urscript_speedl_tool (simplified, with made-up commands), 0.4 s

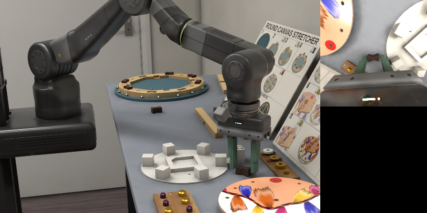R 169 465 1128, 0 100 0, -81 0 58, 42. Base. Camera 488, -1 27 96, 100 5 0

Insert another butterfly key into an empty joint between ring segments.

speedl(in_tool([-0.001, -0.001, 0.000, 0.00, 0.00, 0.00]), a=5)
rq_move(250)
set_base([0.000, 0.000, 0.000])
